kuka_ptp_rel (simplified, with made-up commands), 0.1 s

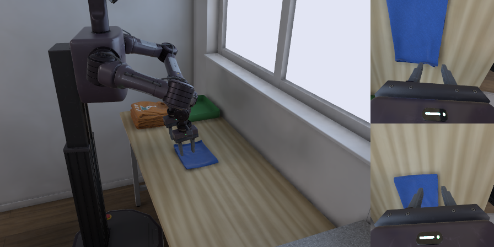R joints 79 29 -111 105 -63 -21 59, 396 -84 93, 9 2 -100, -96 -26 -10, 46. L joints 71 26 -104 107 -74 -29 95, 361 71 92, 9 3 -100, -96 -26 -10, 47. Torso joints 829. Base. Camera 264 -1362 892, 9 89 -45, 99 -10 -1

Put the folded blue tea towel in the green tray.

R: PTP_REL {A1 -0.26, A2 -0.08, A3 -0.11, A4 -0.28, A5 0.26, A6 -0.15, A7 -0.23}
L: PTP_REL {A1 -0.23, A2 -0.03, A3 -0.15, A4 -0.26, A5 0.32, A6 -0.19, A7 -0.28}
